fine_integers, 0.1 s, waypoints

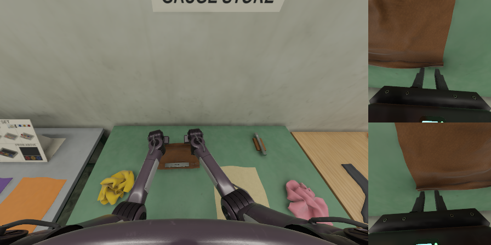R 597 -54 916, 37 2 -93, -5 100 0, 24. L 586 150 916, 37 1 -93, -2 100 0, 26. Base. Head 0 49. Camera 134 0 1652, 66 0 -75, 0 -100 0
59674,-5381,91588,-652,27579,138,2427,58611,14969,91552,-305,27595,33,2600,0,0,0,-16,8494

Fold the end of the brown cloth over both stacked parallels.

59724,-5412,91569,-581,27591,119,2427,58685,14898,91588,-421,27603,71,2600,-73,54,4,-45,8470
